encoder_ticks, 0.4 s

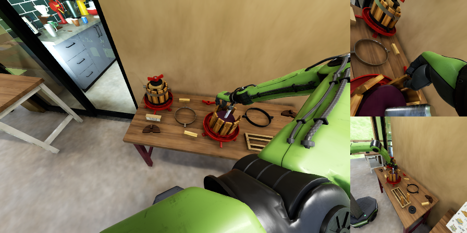R joints -50 110 96 -10 100, 480 -496 197, 9 -16 -98, 99 10 7, 5, tips 15 37 125, 23 57 126, 6 57 126, -10 43 56. Torso joints 787. Base. Head -23 53. Camera 119 -29 754, 56 -24 -80, -39 -92 0
1484,3294,3140,1932,3182,5,15,37,125,23,57,126,6,57,126,-10,43,56,787,0,0,2048,1787,2647

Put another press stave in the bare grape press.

1485,3295,3139,1933,3183,0,16,50,121,22,51,124,6,51,124,-10,43,56,779,0,0,2048,1788,2648
